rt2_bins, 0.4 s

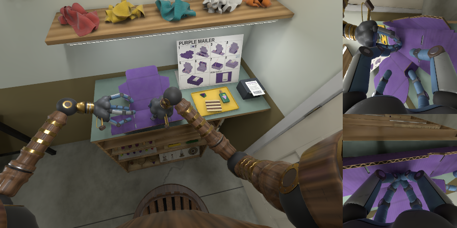R 604 19 878, 31 30 -90, 54 72 43, 1, tips 0 -8 174, 11 3 176, 0 13 177, -12 2 176. L 597 161 950, 15 -86 -48, -71 24 -66, 80, tips 0 49 179, 50 0 179, 0 -50 179, -52 0 179. Base. Head -7 57. Camera 101 -6 1644, 54 -7 -84, -13 -99 0

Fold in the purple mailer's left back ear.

0 128 128 128 128 128 128 255 128 129 127 126 128 127 128 127 127 129 128 127 140 90 122 127 127 128 151 128 128 128 128 128 128 128 128 128 129 128 128 128 128 128 128 128
